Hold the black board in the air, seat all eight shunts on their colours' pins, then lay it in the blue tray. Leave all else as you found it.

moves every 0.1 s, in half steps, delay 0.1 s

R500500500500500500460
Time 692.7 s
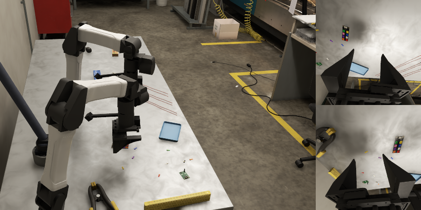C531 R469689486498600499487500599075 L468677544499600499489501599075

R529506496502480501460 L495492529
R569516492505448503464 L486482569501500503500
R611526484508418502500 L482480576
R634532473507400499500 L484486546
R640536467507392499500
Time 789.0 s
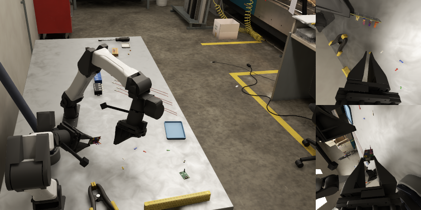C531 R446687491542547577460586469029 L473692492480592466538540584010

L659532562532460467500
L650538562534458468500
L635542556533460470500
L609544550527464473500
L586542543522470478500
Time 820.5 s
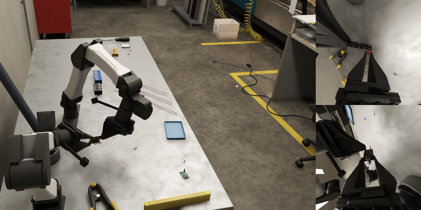C531 R447686491543546577460587471029 L455692499468590470543542580010

L529510479496500494500
L530512475496500491500
L526512479
L519510489500498496500
L511508492
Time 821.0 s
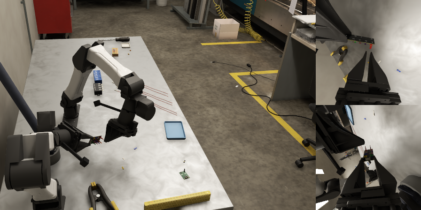C531 R447686491543546577460587471029 L459693495471590467544543579010

hold
hold
hold
L506506496501500498490
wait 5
R504498497501502498500 L498502504502500501500
R504494500503502499500 L487496512503502504500
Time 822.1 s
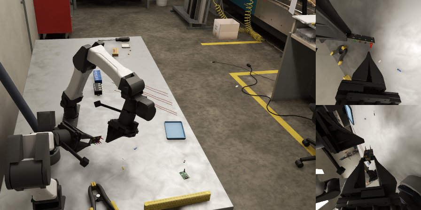C531 R447686491543546577460587471029 L459693495471590467544543579000

R504492500 L482496513504504506500
R504494502503502499500 L484496514504504506500
L487494509
hold
hold
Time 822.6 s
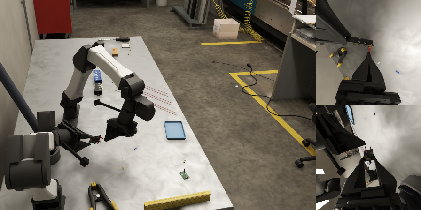C531 R447686491544545578460587472029 L458693497468590470544542579000

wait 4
R503496499 L490496506503500504500
R504498497501502498500 L489494508
R507500495499502497500 L488494510503500504500
R509502491497504496500 L485494508504500506500
R515506483494508495500 L476490517508500511500
R525510472491514491500 L463486524512500517500
R535514462486520488500 L450480533515500523500
R546518449481524484500 L437476542521500529500
R551520443480528481500 L429472547524500532500
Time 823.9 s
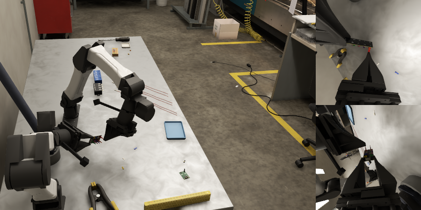C531 R447686491544546577460587471029 L456692497466590471543542580000

R554522437479530480500 L424470554527500536500
R555522436477530479500 L424470554
R553522439479530480500 L428470551525500535500
R540516455485522486500 L442478540521500526500
R525510472491514491500 L461484530513500518500
R515506483496508496500 L474488521510500512500
R508502493499504497500 L484492514505500507500
R505502494 L486492511504500506500
R505502494499504497500
R508502493
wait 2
L519502489503500504510
L553512470504502497500
L579528468515518474500
L580538487530534453500
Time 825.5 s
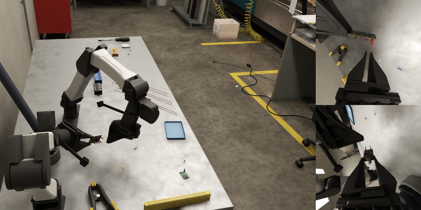C531 R447686491544545578460587472029 L465694493472593474549537579010

L572540503537540436500
L555542505534538436500
L531566504525526459500
L508578506513512487500
L498558504505504498500
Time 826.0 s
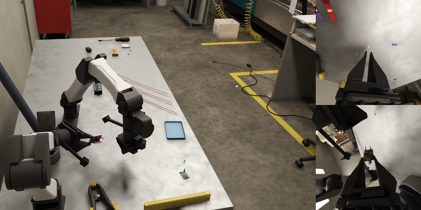C531 R447686491544545578460587472029 L477706494507600499573496568010

hold
hold
L498516504
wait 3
L501514503500498500510
L503514499498496499500
L499518497498496499500
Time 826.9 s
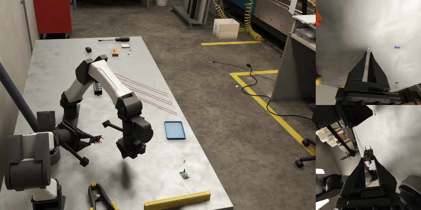C531 R447686491544545578460587472029 L477710493508600498573496569010

L498520499498496499500
hold
hold
hold
L500506500
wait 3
L498506499498496499497
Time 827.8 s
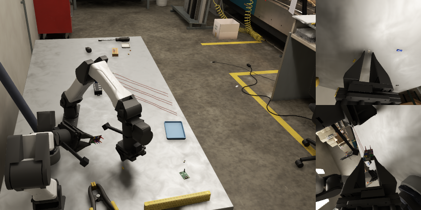C531 R447686491544545578460587472029 L477712493508600498572496570020

hold
L501506503500498500497
hold
L500506500500498500497
hold
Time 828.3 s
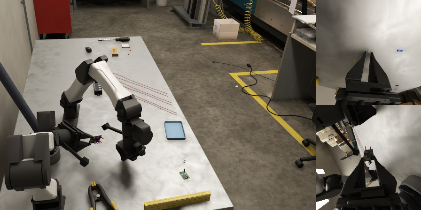C531 R447686491544545578460587472029 L477712493508600497571496570011

L500506500500500500497
hold
L501506503500498500497
hold
L500506500
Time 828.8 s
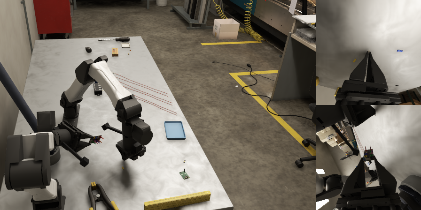C531 R447686491544545578460587472029 L477712493508600497571496570004

hold
hold
L502506501500500500509
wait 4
L504456496494498499490
L501410489485494504500
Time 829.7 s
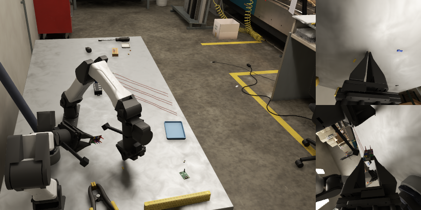C531 R447686491544545578460587472029 L477712493508600497571496570005

L470390483462482521500
L436394481445470539500
L420412485444468546500
L422436490457476541500
L443470503481486533500
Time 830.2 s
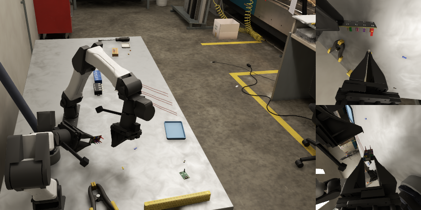C531 R447686491544545578460587472029 L463691490482591463551541576004

L463492515502496523500
L483500516507498513500
hold
hold
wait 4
L495502511504498504500
